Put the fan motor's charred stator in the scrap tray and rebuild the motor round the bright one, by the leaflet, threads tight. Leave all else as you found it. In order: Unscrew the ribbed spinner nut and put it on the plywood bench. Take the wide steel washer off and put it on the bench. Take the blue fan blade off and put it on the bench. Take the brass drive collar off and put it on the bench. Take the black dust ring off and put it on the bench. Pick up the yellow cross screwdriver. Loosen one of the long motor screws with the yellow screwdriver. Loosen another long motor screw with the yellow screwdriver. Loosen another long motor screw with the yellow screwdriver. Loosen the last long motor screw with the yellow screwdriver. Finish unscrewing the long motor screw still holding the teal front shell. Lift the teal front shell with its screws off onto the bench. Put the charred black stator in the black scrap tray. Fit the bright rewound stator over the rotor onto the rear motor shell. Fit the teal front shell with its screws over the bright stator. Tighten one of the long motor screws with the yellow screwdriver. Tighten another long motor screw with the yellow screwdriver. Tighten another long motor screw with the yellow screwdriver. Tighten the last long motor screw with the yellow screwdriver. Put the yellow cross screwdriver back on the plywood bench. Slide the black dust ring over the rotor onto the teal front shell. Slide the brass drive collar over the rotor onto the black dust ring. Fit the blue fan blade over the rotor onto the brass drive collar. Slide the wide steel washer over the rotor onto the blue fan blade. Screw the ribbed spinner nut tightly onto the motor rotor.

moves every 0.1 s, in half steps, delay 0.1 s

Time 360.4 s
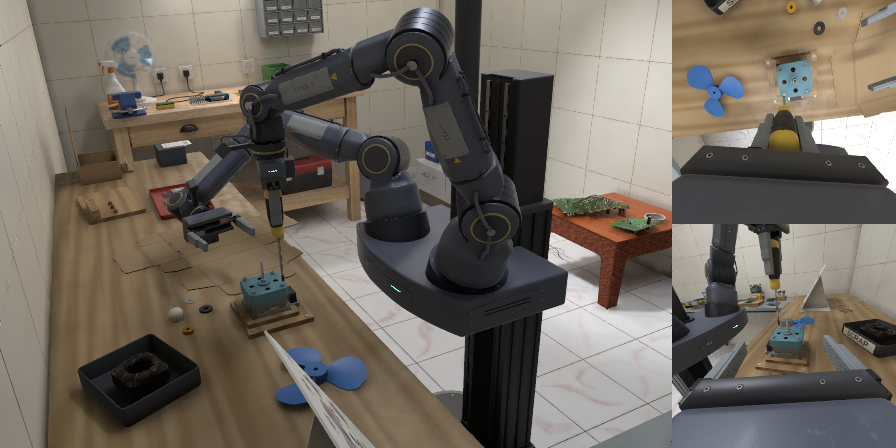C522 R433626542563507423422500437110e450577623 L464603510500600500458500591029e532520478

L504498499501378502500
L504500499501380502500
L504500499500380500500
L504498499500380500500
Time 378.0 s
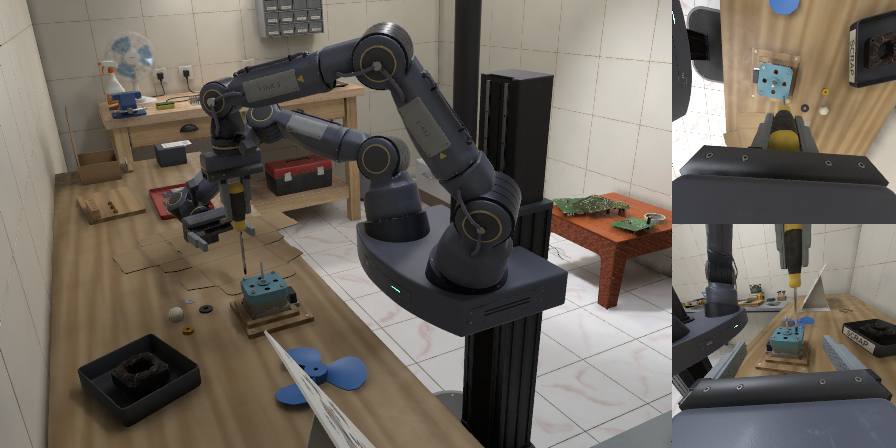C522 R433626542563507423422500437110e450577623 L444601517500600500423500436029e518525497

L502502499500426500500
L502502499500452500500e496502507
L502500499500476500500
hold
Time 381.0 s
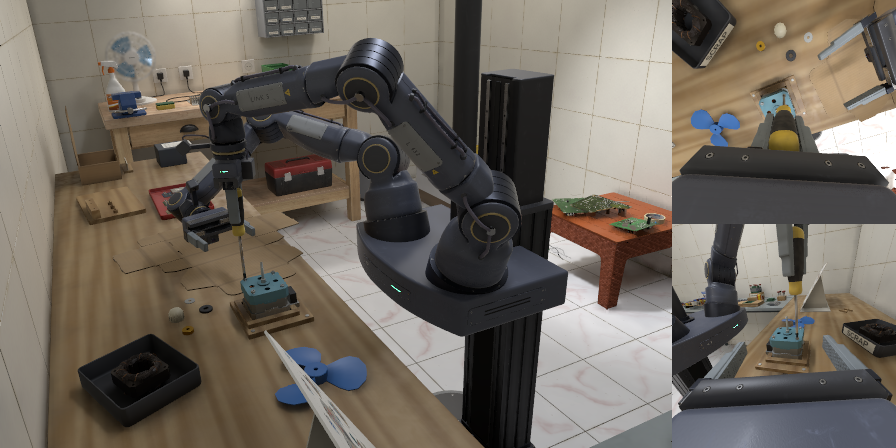C522 R433626542563507423422500437110e450577623 L443604518500600499526501597029e511532480

L504504501502622499500
L504504501500622500500e484524471
L504504501502620499500
L504504499501622498500
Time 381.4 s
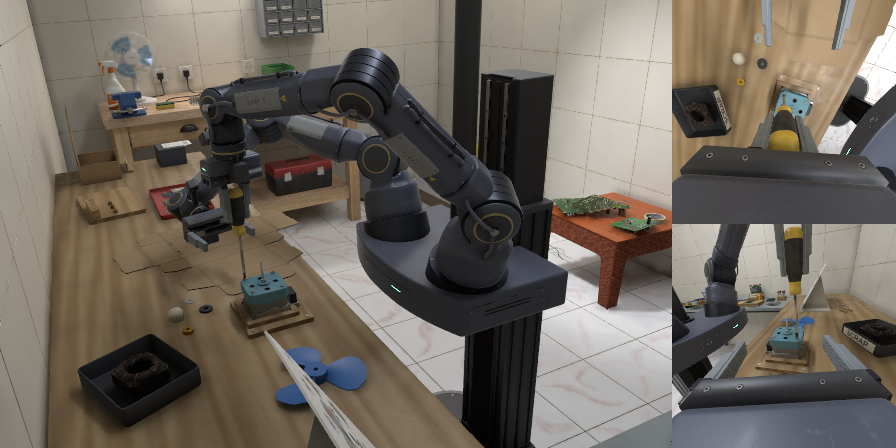C522 R433626542563507423422500437110e450577623 L443604518499600499591501540029e508536475

L506504498502624499500
L506504498502620499500
L506504498502622499500
L504504499499622498500
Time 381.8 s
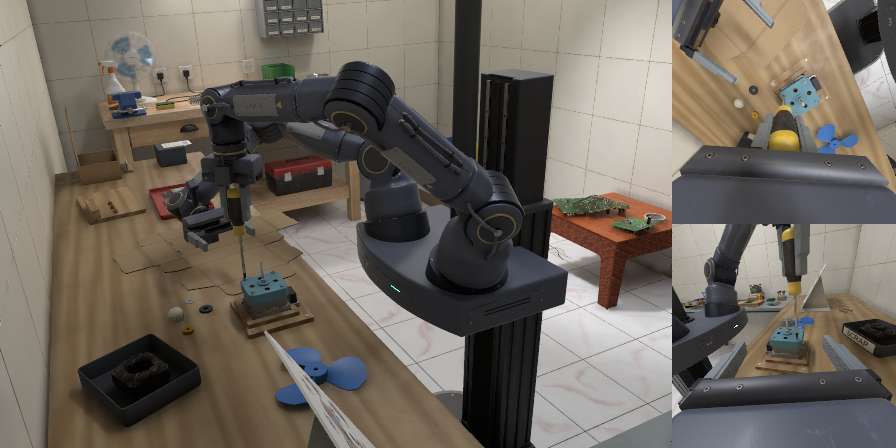C522 R433626542563507423422500437110e450577623 L443604518499600499588500453029e506540471

L504504499501622498500e482530478
L503504497502622499500
L505504497502622499500
L503504497502622499500
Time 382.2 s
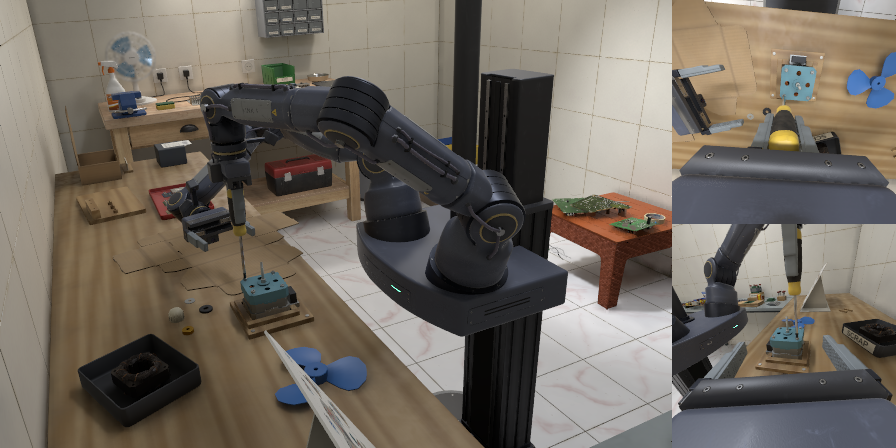C522 R433626542563507423422500437110e450577623 L444604518500600499530499405029e504544468

L503504497501616498500
L503504497502572499500e488524487
hold
hold
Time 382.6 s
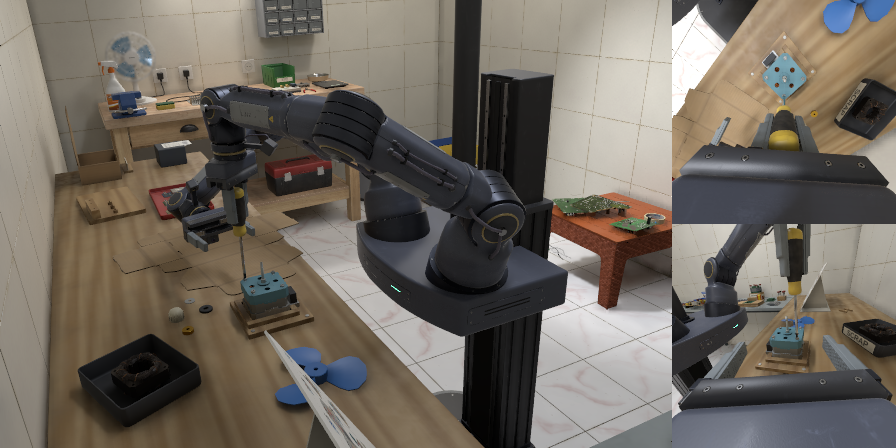C522 R433626542563507423422500437110e450577623 L444604517499600500456499410029e502548465

hold
L502492499
L502482499499492498500
L504482499500450500500
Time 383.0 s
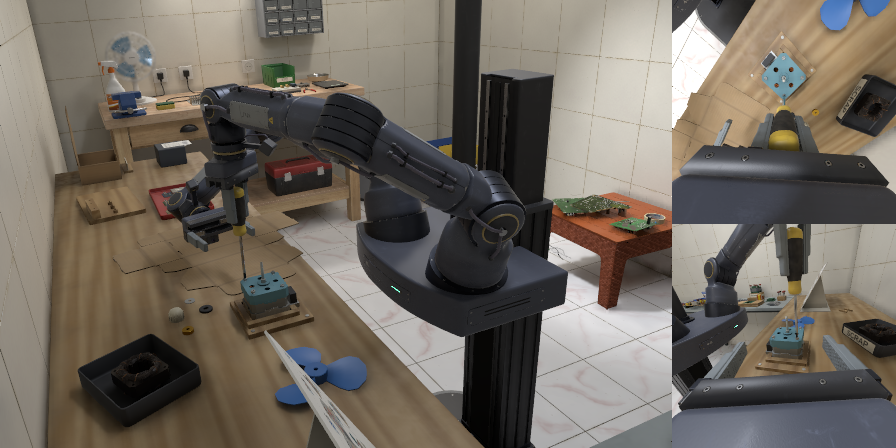C522 R433626542563507423422500437110e450577623 L444603517500600500457500410029e502548465

L504492499500406500500
L504498499500384500500
L502498499500378500500
L502498501501380502500e510482514
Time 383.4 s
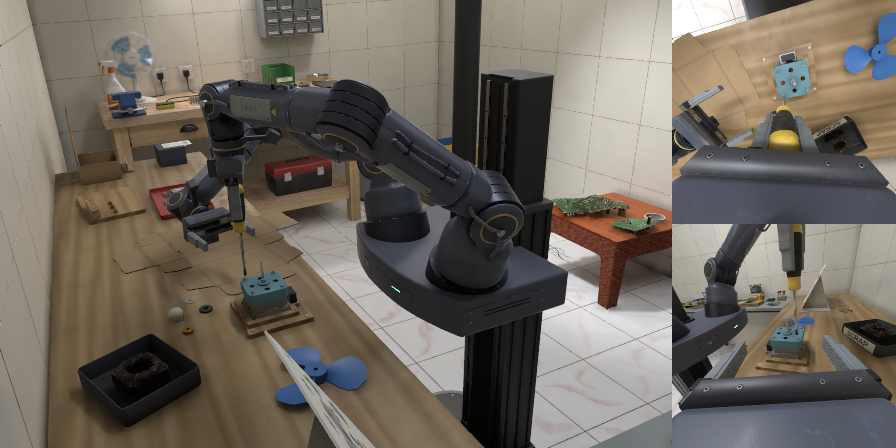C522 R433626542563507423422500437110e450577623 L444602518500600500532500405029e505543468

L502498499501378502500
L502498499500380500500
L502498499500380500500
L502498501500380500500
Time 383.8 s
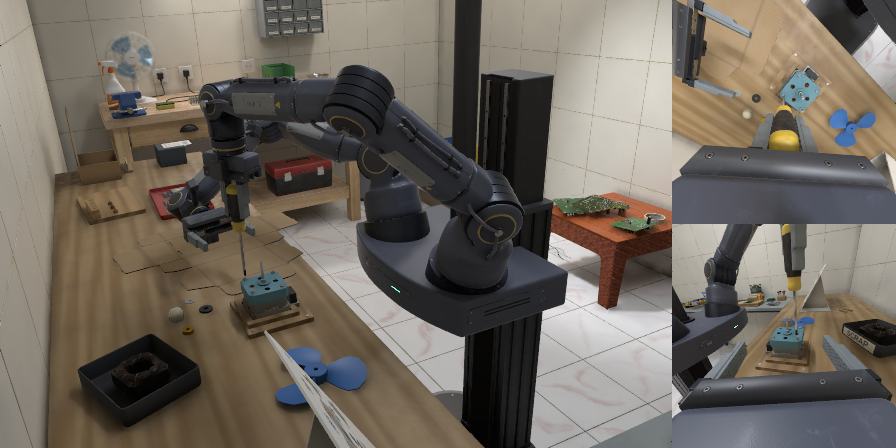C522 R433626542563507423422500437110e450577623 L444602518500600500590500456029e507540471

L502498499500380500500
L501498498500380500500e506488517
L501498498500380500500
L501498498500380500500
